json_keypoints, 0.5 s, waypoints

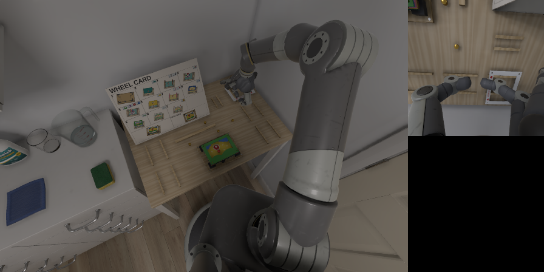R 647 227 94, 1 2 -100, 68 73 2, 17, tips 0 -21 158, 30 125 157, 0 19 160, -30 124 157. Base. Head 20 62. Camera 0 180 860, 44 16 -88, 35 -94 0
{"arm": {"points": [646.3, 224.7, 213.7, 634.5, 213.4, 93.4, 659.9, 240.3, 94.1], "thumb": [0.0, -21.4, 158.1], "index": [30.3, 124.7, 157.0], "middle": [0.0, 19.0, 160.2], "ring": [-30.3, 124.5, 157.2]}, "base": [0.0, 0.0, 0.000], "head": [0.354, 1.085]}

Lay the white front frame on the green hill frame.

{"arm": {"points": [740.0, 207.1, 176.7, 730.4, 196.6, 56.1, 756.0, 223.8, 57.5], "thumb": [0.0, -21.7, 158.1], "index": [30.3, 124.6, 157.0], "middle": [0.0, 19.3, 160.1], "ring": [-30.3, 123.9, 157.7]}, "base": [-0.1, 0.0, 0.000]}
